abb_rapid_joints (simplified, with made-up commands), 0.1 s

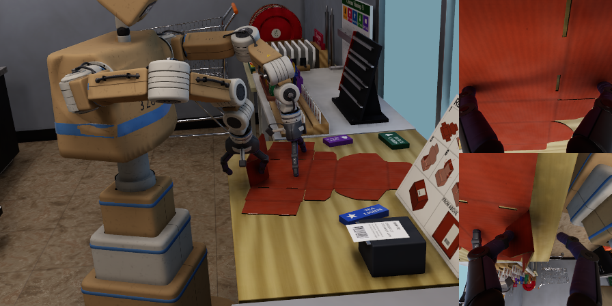R joints 104 23 -115 100 -40 19 -19, 381 -56 48, -10 49 -87, -98 -20 0, 73, tips 0 -45 146, 0 45 147. L joints 98 1 -115 62 -67 8 65, 510 126 -3, 16 1 -99, -4 100 0, 126, tips 0 102 126, 0 -102 128. Torso joints 425. Base. Camera 807 -1560 669, -28 90 -34, 96 27 -7
T_ROB_R: MoveAbsJ [104.5,23.1,-114.8,99.8,-40.1,19.2,-19.1], v10, fine, tool0;
T_ROB_R: g_MoveTo 73.5;
T_ROB_R: Set_thumb [0.0,-45.1,146.2];
T_ROB_R: Set_index [0.0,45.0,146.7];
T_ROB_L: MoveAbsJ [98.1,1.5,-114.9,61.7,-66.5,8.1,65.2], v10, fine, tool0;
T_ROB_L: g_MoveTo 126.1;
T_ROB_L: Set_thumb [0.0,101.8,126.2];
T_ROB_L: Set_index [0.0,-102.3,128.5];
Set_torso [424.9];
Set_base [0.0,0.0,0.0];

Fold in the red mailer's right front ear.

T_ROB_R: MoveAbsJ [103.4,20.6,-115.1,102.8,-38.1,14.7,-15.5], v200, fine, tool0;
T_ROB_R: g_MoveTo 75.8;
T_ROB_R: Set_thumb [0.0,-46.8,146.7];
T_ROB_R: Set_index [0.0,45.4,146.1];
T_ROB_L: MoveAbsJ [97.6,-0.5,-116.3,60.1,-67.4,8.3,64.6], v80, fine, tool0;
T_ROB_L: Set_thumb [0.0,102.4,125.5];
T_ROB_L: Set_index [0.0,-96.3,132.7];
